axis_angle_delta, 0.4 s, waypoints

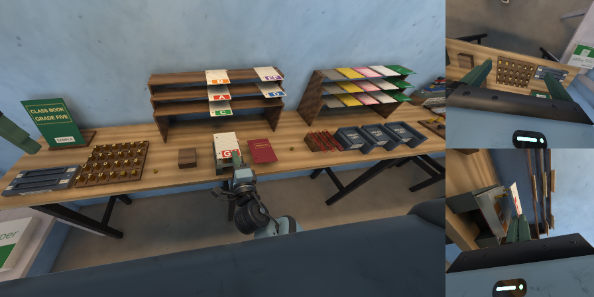R 473 -98 960, 100 2 0, 0 1 100, 1. L 383 369 1172, 0 0 -100, 0 100 0, 110. Base. Head -8 49. Camera 158 -11 1372, 65 -9 -76, -14 -99 0

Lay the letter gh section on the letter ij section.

right position: 0.1 -0.1 -0.6; rotation: -0.13 0.03 -0.99 0.2; gripper: 0.0
left position: 0.0 0.0 0.0
base: 0.0 0.0 0.0
